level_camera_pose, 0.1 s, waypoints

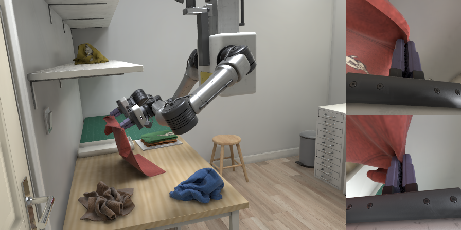R -341 309 1486, -87 43 -23, -39 -90 -22, 4. L -239 308 1224, -87 43 -23, -39 -90 -21, 3. Base. Camera 576, -1 22 98, 100 6 0
R415577621413543477461410478004 L440577556413543477461410479003 B500500500

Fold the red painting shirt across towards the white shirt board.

R415577622412542477462410479003 L440577556412542477462410480003 B500501500
